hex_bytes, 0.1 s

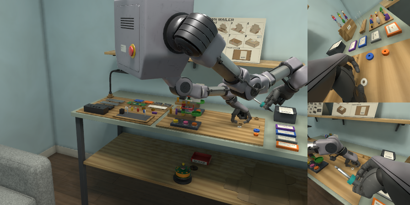R 555 391 1215, -52 85 4, 25 10 96, 11, tips 14 32 125, 22 60 125, 5 57 125, -12 43 56, -28 40 51. L 507 561 1407, 0 100 0, -99 0 -13, 20, tips 16 -22 109, 23 -71 110, 5 -44 75, -11 -40 66, -27 -37 60. Base. Camera 1377, 1 30 95, 100 -2 0

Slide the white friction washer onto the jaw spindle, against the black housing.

800800800800800800FFF800800800800800800800800800800800800800800800806800826800800800CA4800800800800800800800800800800800800800800800800800800
